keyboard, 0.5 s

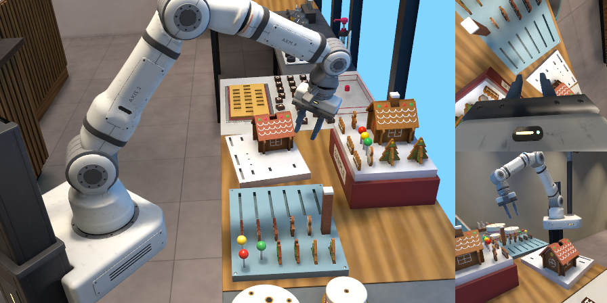R 169 649 1099, -24 96 13, -86 -27 44, 36. Base. Camera 874, -3 54 84, 100 6 0

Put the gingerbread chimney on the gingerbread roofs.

> d24 f18 s96 k3 q18 l10
